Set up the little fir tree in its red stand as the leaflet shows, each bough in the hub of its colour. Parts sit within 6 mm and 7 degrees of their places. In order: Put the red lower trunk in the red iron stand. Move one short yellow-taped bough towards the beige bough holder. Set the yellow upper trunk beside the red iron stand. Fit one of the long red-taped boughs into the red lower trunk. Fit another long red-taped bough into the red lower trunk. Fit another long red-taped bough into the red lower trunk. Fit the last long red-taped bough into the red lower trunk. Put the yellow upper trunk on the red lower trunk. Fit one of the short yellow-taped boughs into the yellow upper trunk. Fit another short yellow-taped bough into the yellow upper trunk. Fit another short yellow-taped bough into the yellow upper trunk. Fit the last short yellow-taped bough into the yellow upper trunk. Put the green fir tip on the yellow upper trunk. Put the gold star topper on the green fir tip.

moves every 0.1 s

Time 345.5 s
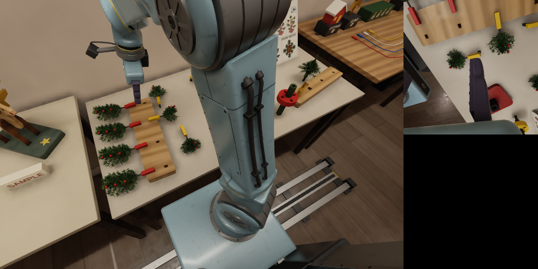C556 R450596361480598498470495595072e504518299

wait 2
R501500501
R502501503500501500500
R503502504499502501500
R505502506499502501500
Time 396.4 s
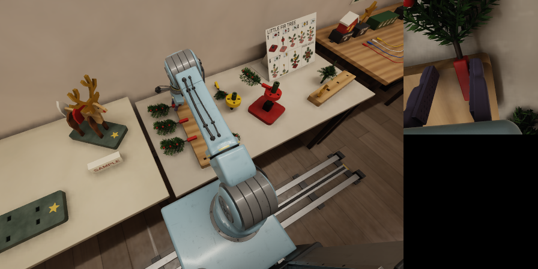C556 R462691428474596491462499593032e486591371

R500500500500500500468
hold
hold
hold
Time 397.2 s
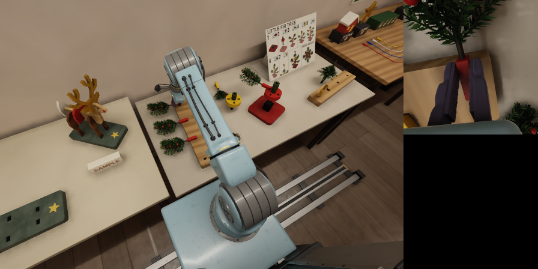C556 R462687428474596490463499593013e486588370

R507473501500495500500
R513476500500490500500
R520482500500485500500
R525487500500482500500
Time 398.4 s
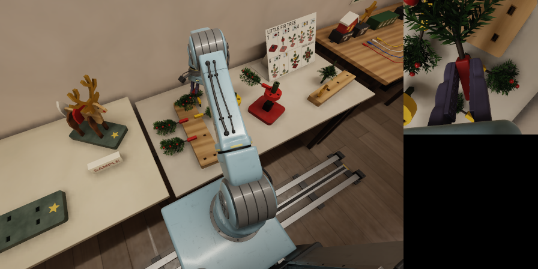C556 R491668428486596476410498545013e505575372

R528489502499481500500
R528489501500481500500
R529489501500481500500
R529489501499481500500
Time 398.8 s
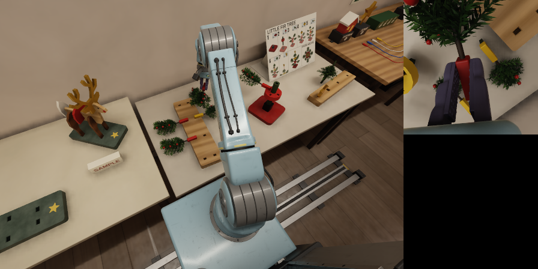C556 R502663429493596473402498521013e512574373

R529490502499481500500
R529490502500480500500
R528490502500481500500
R528489502500481500500
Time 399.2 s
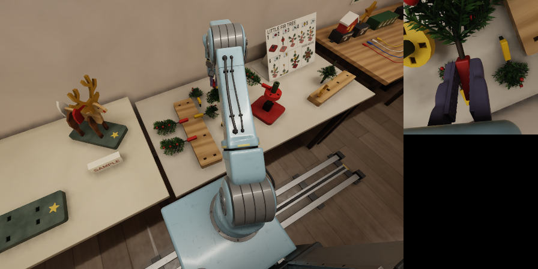C556 R516658430502596471401498488013e518572373

R529489502500481500500
R529489502499481500500
R529489502499481500500
R529489503500480499500
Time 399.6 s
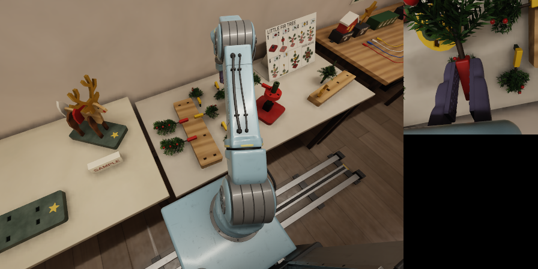C556 R529654430510596472408498460013e523569372

R529489502500480499500
R528490503500481500500
R529490503500481500500
R529489502500482500500
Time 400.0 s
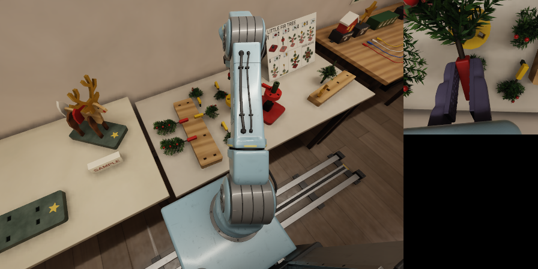C556 R540650431517596476422498437013e528566370

R529488503500481500500
R529489503499481499500
R528490503499481499500
R528490503500481500500
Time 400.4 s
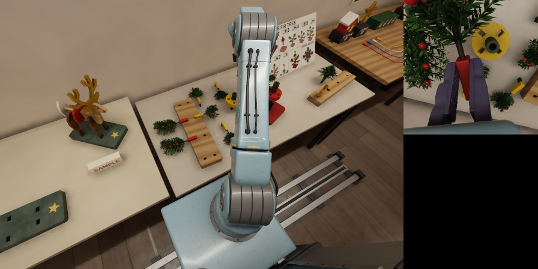C556 R554644433525595482446498416013e534563368

R529491503500480500500
R529494503500481500500
R528496503500481500500
R528497503500481500500
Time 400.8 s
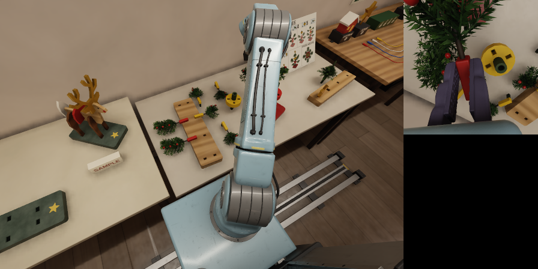C556 R566641434529595489473497404013e541560366

R529498503500481499500
R528500503500481499500
R528501503500481500500
R529501504500481500500
